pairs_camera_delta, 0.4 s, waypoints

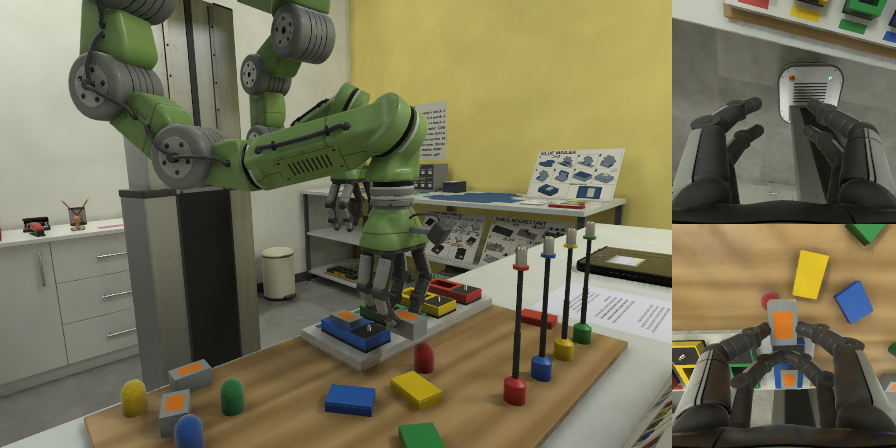R 83 123 557, 4 99 16, -76 13 -63, 24, tips 18 -20 146, 18 20 146, -18 5 145, -18 -5 145. L 38 -3 867, 3 99 17, -64 15 -75, 49, tips 18 33 147, 18 -32 147, -18 -32 147, -18 32 147. Base. Camera 1057, -3 -99 -17

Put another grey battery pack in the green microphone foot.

R: position x=-16 y=-16 z=+99 rotation rx=+0.4 ry=-0.1 rz=+0.4 grip=-15 thumb thumb_x=+0 thumb_y=+18 thumb_z=-7 index index_x=+0 index_y=-25 index_z=-11 middle middle_x=+0 middle_y=-22 middle_z=-13 ring ring_x=+0 ring_y=+22 ring_z=-13 | L: position x=+0 y=+0 z=+0 grip=+1 thumb thumb_x=+0 thumb_y=+0 thumb_z=+1 index index_x=+0 index_y=+0 index_z=+0 middle middle_x=+0 middle_y=+0 middle_z=+0 ring ring_x=+0 ring_y=+0 ring_z=+0 | base forward=+0 left=+0 turn_left=+0.0
